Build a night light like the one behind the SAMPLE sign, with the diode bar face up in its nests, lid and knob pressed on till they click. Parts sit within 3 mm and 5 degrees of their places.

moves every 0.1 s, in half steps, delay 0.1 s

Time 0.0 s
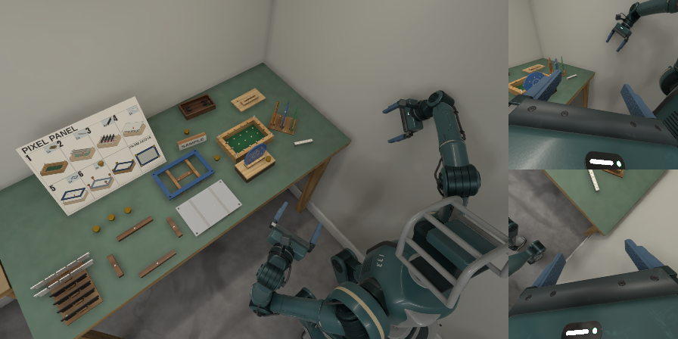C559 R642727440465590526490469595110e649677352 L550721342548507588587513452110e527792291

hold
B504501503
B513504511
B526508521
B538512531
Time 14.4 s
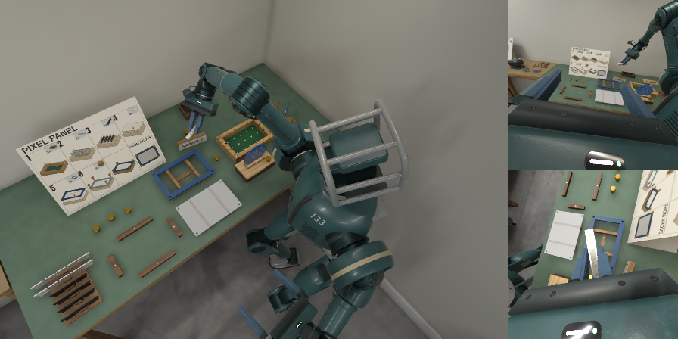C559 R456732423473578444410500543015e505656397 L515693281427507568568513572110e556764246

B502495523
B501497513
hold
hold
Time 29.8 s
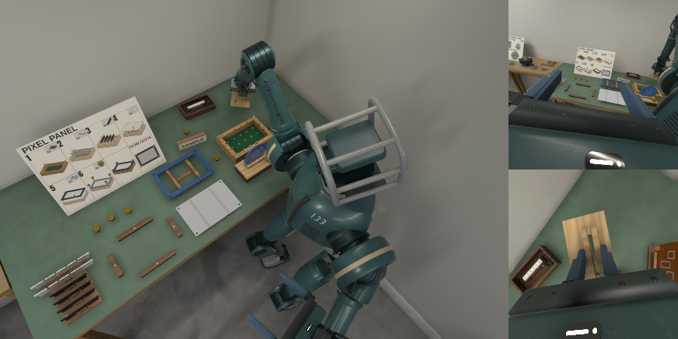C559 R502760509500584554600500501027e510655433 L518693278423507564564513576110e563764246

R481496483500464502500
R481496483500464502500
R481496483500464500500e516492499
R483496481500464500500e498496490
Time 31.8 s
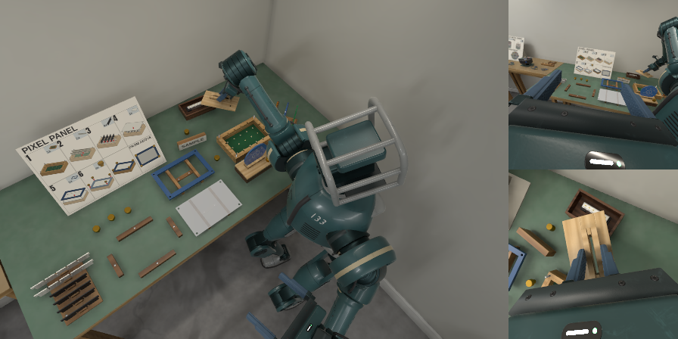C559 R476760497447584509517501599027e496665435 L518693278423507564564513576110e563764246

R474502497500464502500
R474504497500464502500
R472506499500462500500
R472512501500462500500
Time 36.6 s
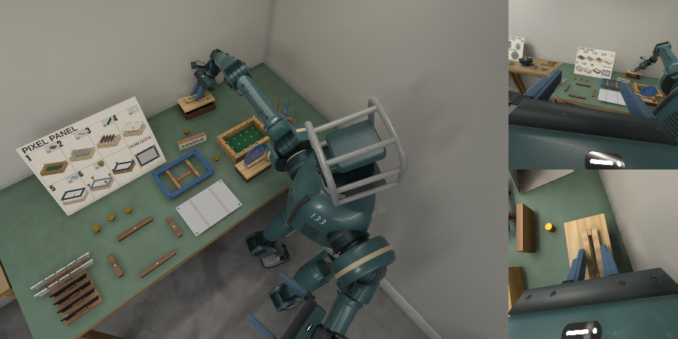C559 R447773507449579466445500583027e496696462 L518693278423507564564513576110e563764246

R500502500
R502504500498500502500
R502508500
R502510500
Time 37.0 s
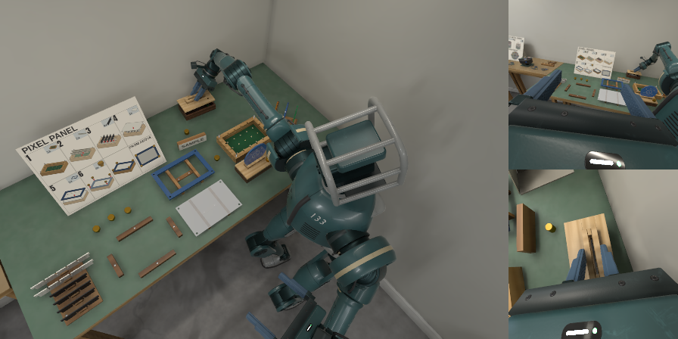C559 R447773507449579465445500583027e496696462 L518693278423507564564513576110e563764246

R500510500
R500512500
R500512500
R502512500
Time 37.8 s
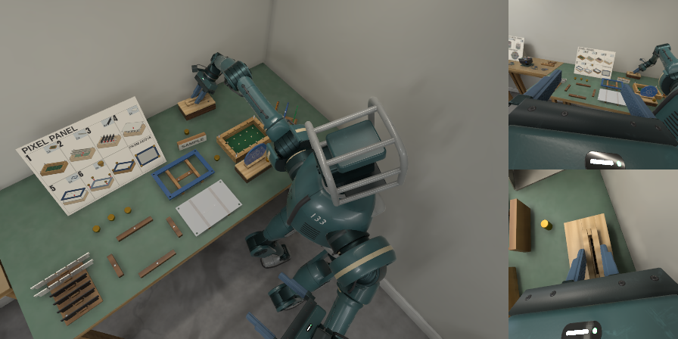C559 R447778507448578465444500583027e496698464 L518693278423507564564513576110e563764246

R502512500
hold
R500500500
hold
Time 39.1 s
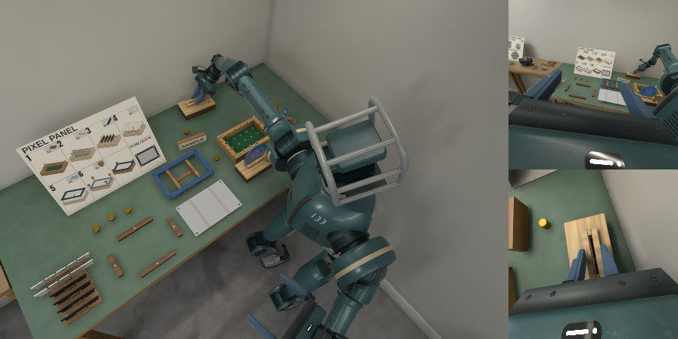C559 R447779507448578466445499583027e497699464 L518693278423507564564513576110e563764246

R502524500
R502528500
R500532500
R498506502500500500500
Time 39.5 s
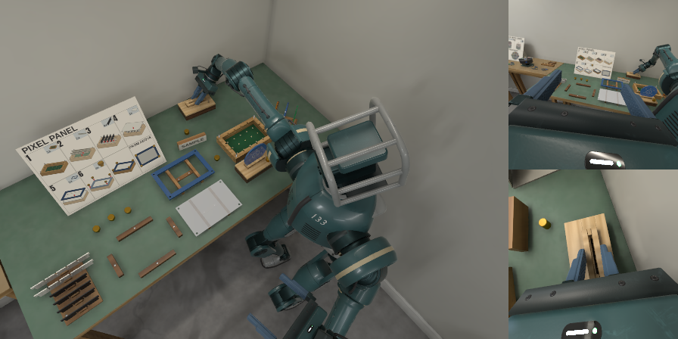C559 R447779507447578466444499583027e497700465 L518693278423507564564513576110e563764246

R500506502500500498500
hold
hold
hold
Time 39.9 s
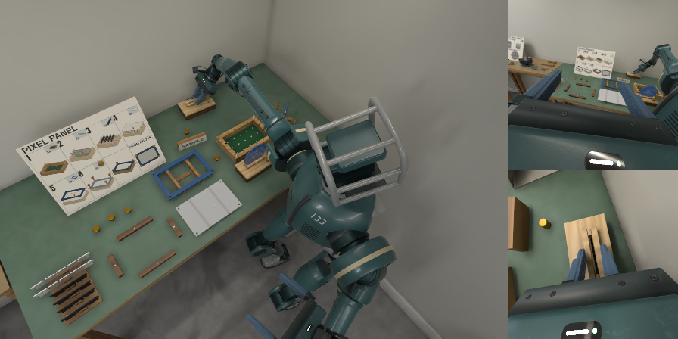C559 R447779507447577465444499583027e497699464 L518693278423507564564513576110e563764246

hold
R500502500500500500500
hold
hold
hold
R500500500
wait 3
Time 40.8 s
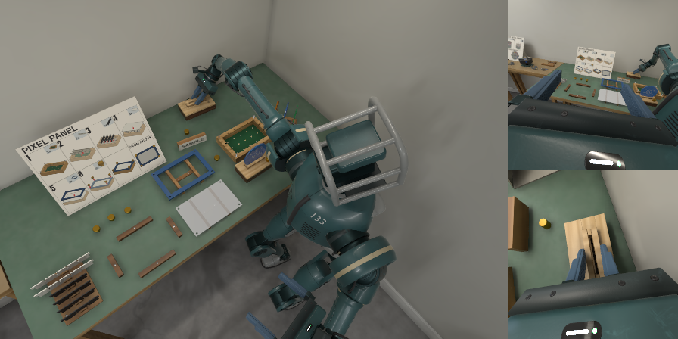C559 R447779507447577465444499583027e497699464 L518693278423507564564513576110e563764246

hold
R500500500500500500517
hold
hold
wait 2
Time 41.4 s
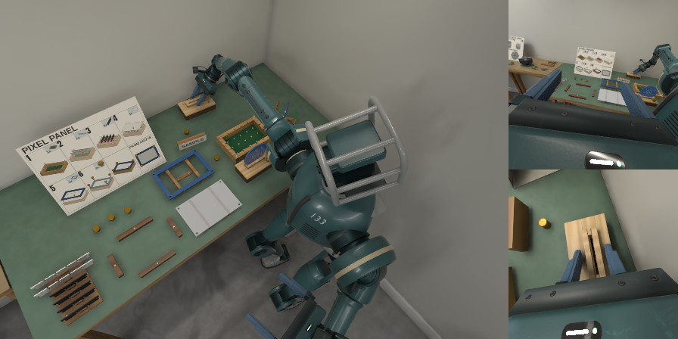C559 R447779507447577465444499583044e497699464 L518693278423507564564513576110e563764246

hold
R500492500500500498500
R500474498500500496500
R498462488500498498500
R495462468500492498500
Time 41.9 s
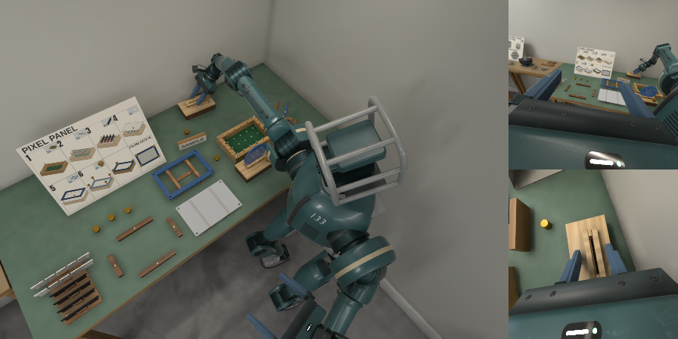C559 R447777507448578465444500583044e496697463 L518693279423507564564513576110e563764246

R494470446500486498500
R491480420500480496500e482452455
R490492404500478496500e482452451
R490502398500476496500e480460449
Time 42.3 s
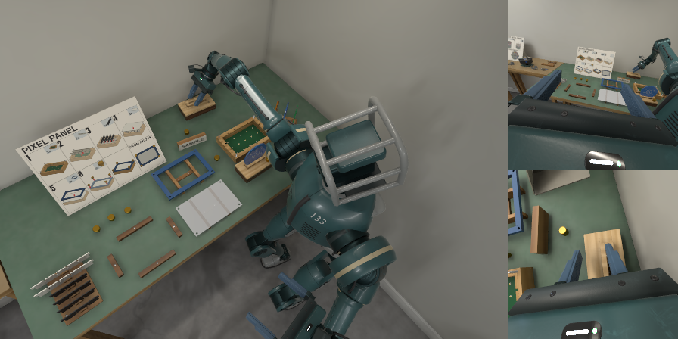C559 R446770496453579461437501578044e493689456 L518693278423507564564513576110e563764246

R491512408500478496500e482474457
R493520428500482498500
R496522452500486498500
R499518472
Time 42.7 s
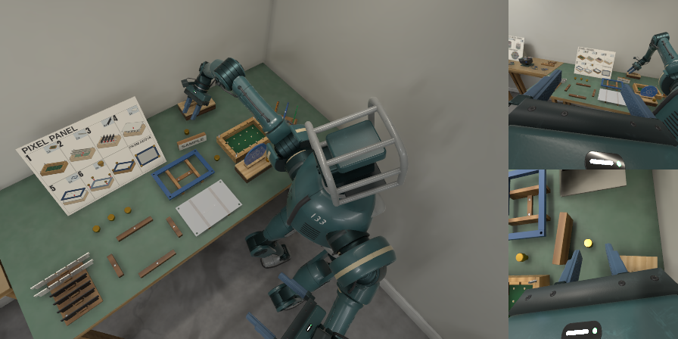C559 R444772476461580455426501567044e489682447 L518693278423507564564513576110e563764246

R499512484500496500500
R498508492
hold
R500504498
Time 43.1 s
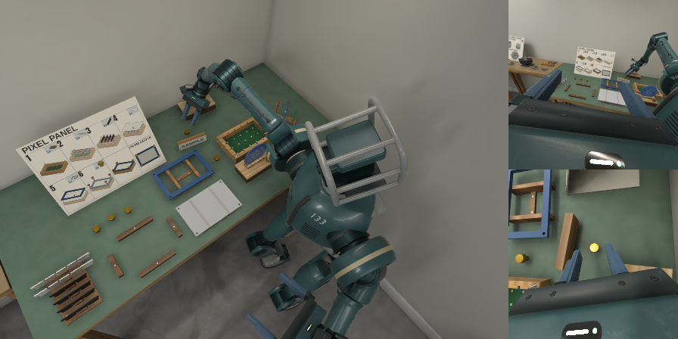C559 R443775472463581454423502564044e488683445 L518693278423507564564513576110e563764246

hold
hold
hold
R498518496
R492536490502498502500
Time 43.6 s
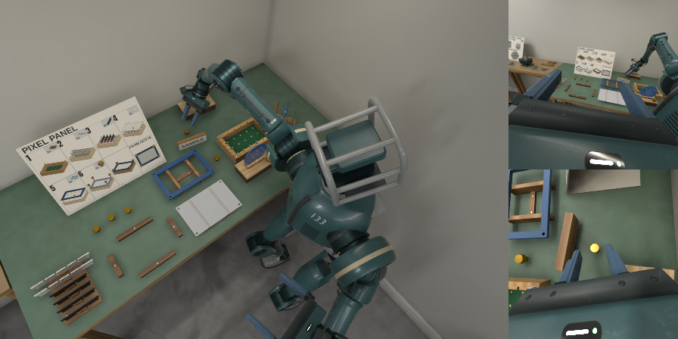C559 R443776472463580453423502564044e488683445 L518693278423507564564513576110e563764246

R491548486
R491548486
R492538490e497520514
R494524494
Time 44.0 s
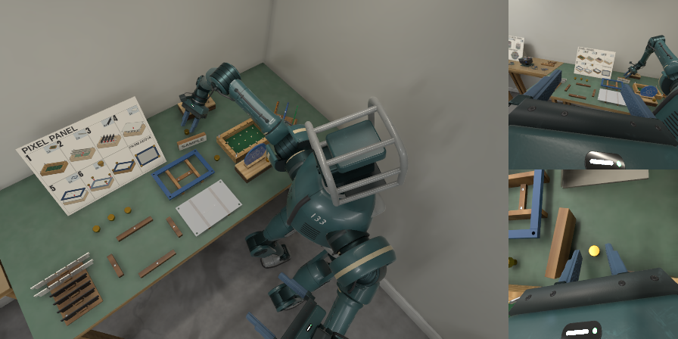C559 R441785469463580454422501563044e486688447 L518693278423507564564513576110e563764246

R496512496
R496508498
hold
R500502500
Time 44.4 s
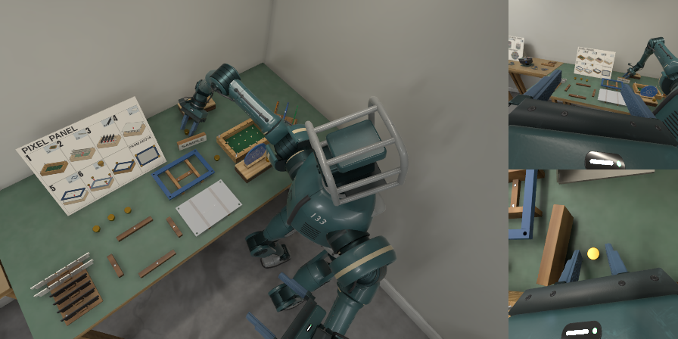C559 R440788468463581454422500563044e486690448 L518693278423507564564513576110e563764246

hold
hold
R500482500
R500466500
R498466498
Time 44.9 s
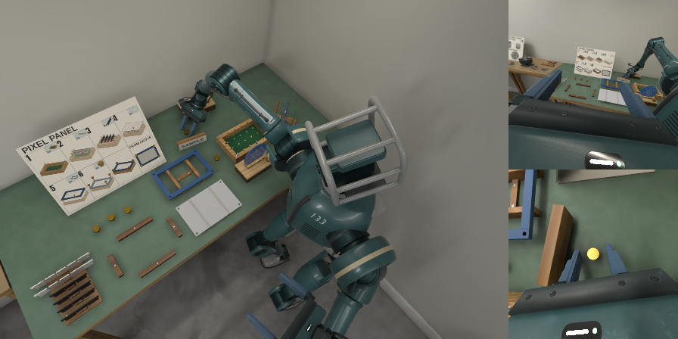C559 R440787468463581454423501563044e486689448 L518693279423507564564513576110e563764246

R498480496
R498506498498500502500
R500528500
R500532500
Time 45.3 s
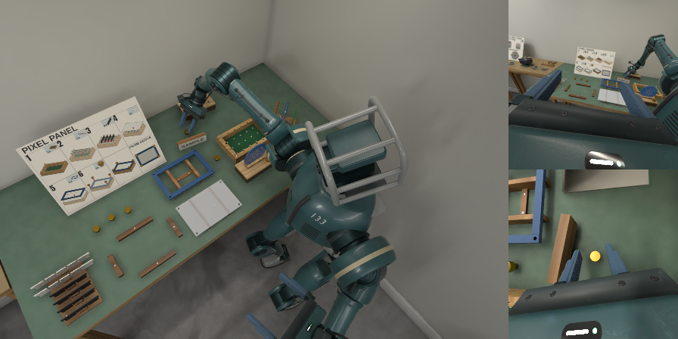C559 R440783468462580454422500563044e486687446 L518693278423507564564513576110e563764246

R500524500
R500516500
R500510500e504504506
R500506500e506500506
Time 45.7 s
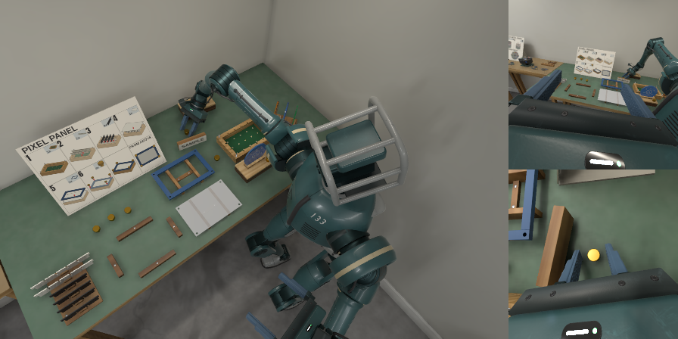C559 R440789468462580453422500563044e485690448 L518693278423507564564513576110e563764246

hold
R500504500
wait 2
R500500500500502498460
R500496500500502498460
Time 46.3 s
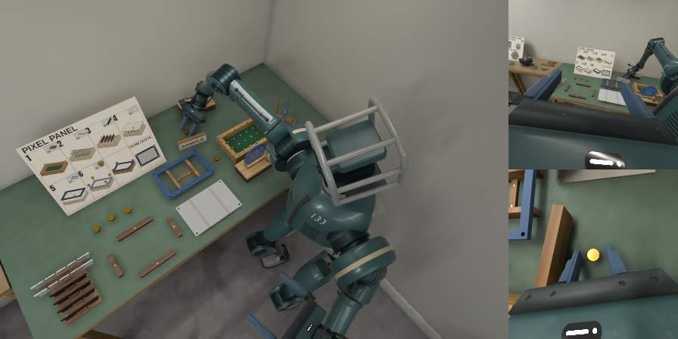C559 R440789468462580453423500563044e486690449 L518693278423507564564513576110e563764246

R500496500500500500460
R500492500
R500476500
R500452502500504500500
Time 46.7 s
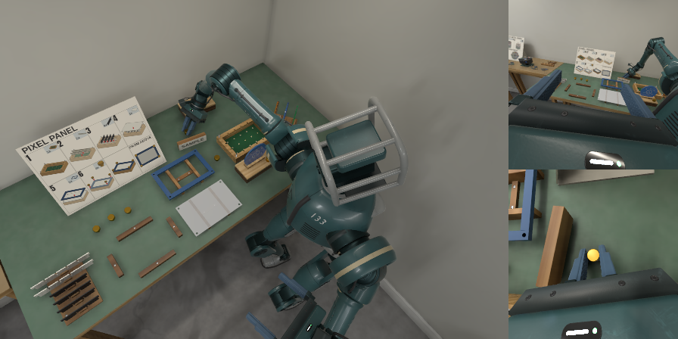C559 R440788468462580454423500564021e486690448 L518693278423507564564513576110e563764246

R504432508500512500500
R507424516500522500500e517446475
R511426522500530500500e523444475
R511436526500536500500e521452475
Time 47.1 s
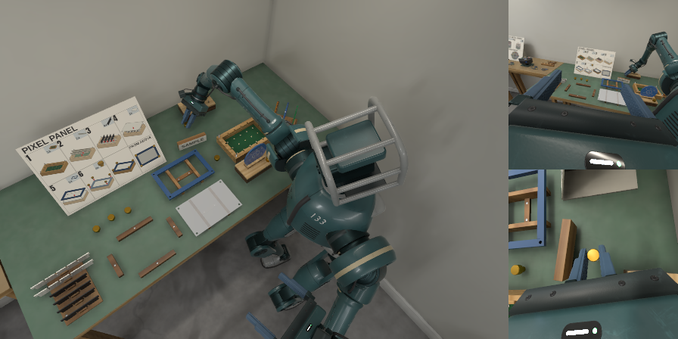C559 R441775470458580457429500570021e488680443 L518693278423507564564513576110e563764246

R513454528500538500500e515462477
R513472528500538500500e513472482
R513486528500538500500e510480488
R513492530500538500500e506484488
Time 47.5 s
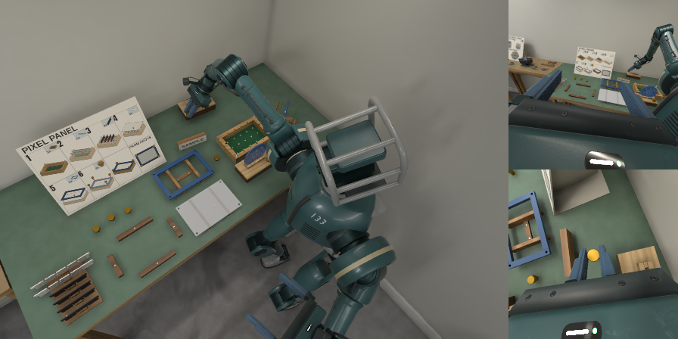C559 R444765475447580471451500587021e492672438 L518693278423507564564513576110e563764246

R513494530500538500500e504486488
R513494528500538500500e504488488
R515494529500538500500e505488486
R515496531500538500500e505490486
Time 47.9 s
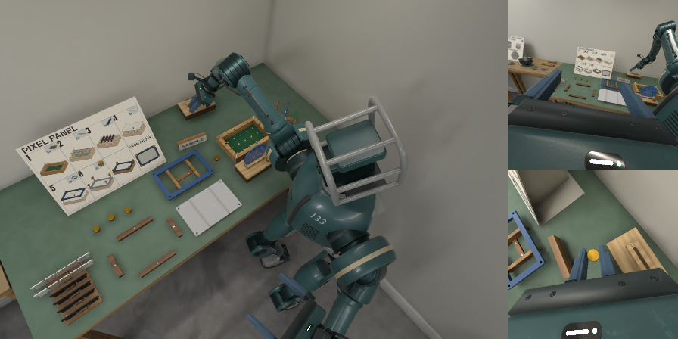C559 R447763482441580487478500597021e493669436 L518693278423507564564513576110e563764246

R517498531500540500500e502492488
R517500531500538498500e500492488
R517502531500538498500
R517504531500538500500
